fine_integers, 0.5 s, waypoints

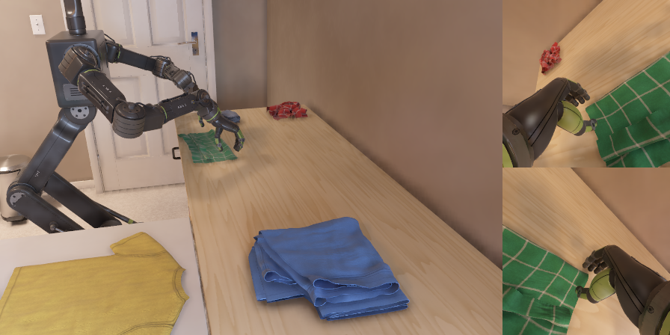R 531 -255 824, -1 0 -100, 100 9 -1, 42, tips 15 18 124, 21 75 126, 4 76 125, -12 76 122, -28 78 109. L 492 25 831, -2 1 -100, -99 -13 2, 43, tips 15 -18 124, 21 -76 125, 4 -76 125, -12 -76 122, -28 -78 109. Base. Camera 315 -1762 1423, 18 89 -41, 98 -20 -2
53121,-25546,82358,-21179,-23104,141,4210,1476,1820,12422,2108,7500,12560,395,7559,12515,-1250,7635,12169,-2782,7839,10936,49249,2538,83061,23511,-20721,-394,4296,1476,-1779,12428,2100,-7572,12542,421,-7578,12550,-1248,-7597,12160,-2759,-7792,10912,0,0,0

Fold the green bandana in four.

54061,-25654,79100,-21178,-23007,221,4247,1489,1792,12424,2098,7638,12534,382,7639,12534,-1253,7615,12166,-2777,7823,10937,50223,2737,79137,23699,-20354,-489,4309,1459,-1773,12424,2091,-7539,12520,423,-7571,12553,-1252,-7545,12156,-2757,-7753,10903,6,-1,-1
